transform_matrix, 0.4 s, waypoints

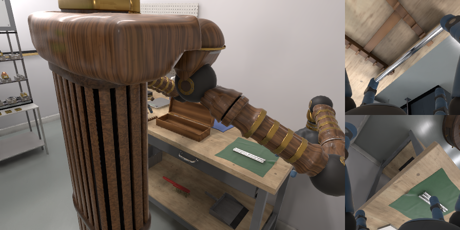R 602 -475 125, 0 0 -100, -7 100 0, 195, tips 0 -110 179, 146 0 157, 0 109 179, -146 0 157. L 450 594 29, 0 0 -100, 3 -100 0, 173, tips 0 97 180, 130 0 169, 0 -96 181, -129 0 169. Base. Camera -436 -684 724, 64 66 -40, 73 -69 3
right matrix: -0.998 -0.068 -0.001 0.602 -0.068 0.998 0.002 -0.475 0.001 0.002 -1.000 0.125; gripper: 0.195; thumb: 0.000 -0.110 0.179; index: 0.146 0.000 0.157; middle: 0.000 0.109 0.179; ring: -0.146 0.000 0.157
left matrix: 1.000 0.030 -0.003 0.450 0.030 -1.000 -0.002 0.594 -0.003 0.002 -1.000 0.029; gripper: 0.173; thumb: 0.000 0.097 0.180; index: 0.130 0.000 0.169; middle: 0.000 -0.096 0.181; ring: -0.129 0.000 0.169
base: 0.000 0.000 0.000

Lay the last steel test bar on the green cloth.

right matrix: -0.998 -0.068 -0.001 0.602 -0.068 0.998 0.001 -0.474 0.001 0.001 -1.000 0.126; index: 0.145 0.000 0.158; ring: -0.145 0.000 0.158
left matrix: 1.000 0.030 -0.001 0.450 0.030 -1.000 -0.004 0.591 -0.001 0.004 -1.000 0.058; gripper: 0.158; thumb: 0.000 0.073 0.182; index: 0.116 0.000 0.176; middle: 0.000 -0.060 0.182; ring: -0.118 0.000 0.176
